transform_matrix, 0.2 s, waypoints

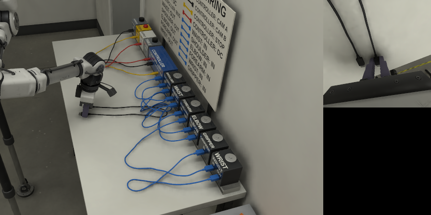R 477 -189 814, -19 6 -98, -28 -96 0, 15. Base. Camera 383 -1231 1696, 28 72 -64, 95 -32 6
matrix: 0.940 -0.283 -0.188 0.477 -0.277 -0.959 0.058 -0.189 -0.197 -0.003 -0.980 0.814; gripper: 0.015
base: 0.000 0.000 0.000

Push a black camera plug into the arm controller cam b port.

matrix: 0.940 -0.282 -0.190 0.477 -0.277 -0.959 0.053 -0.189 -0.197 0.003 -0.980 0.812; gripper: 0.000
